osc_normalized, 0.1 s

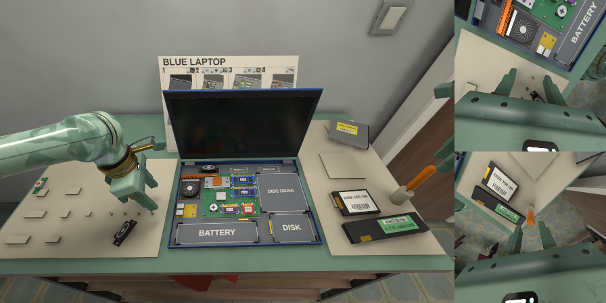R 423 -473 180, 0 -1 -100, 84 -55 0, 34. L 411 182 72, 2 -21 -98, -97 -23 3, 56. Base. Head -1 47. Camera 151 -1 509, 68 -1 -73, -1 -100 0

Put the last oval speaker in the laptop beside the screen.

[0.000, 0.000, 0.000, 0.000, 0.000, 0.000, 0.38, -0.085, 0.091, -0.011, -0.043, -0.003, -0.250, -0.01, 0.000, 0.000, 0.000, 0.000, 0.000]
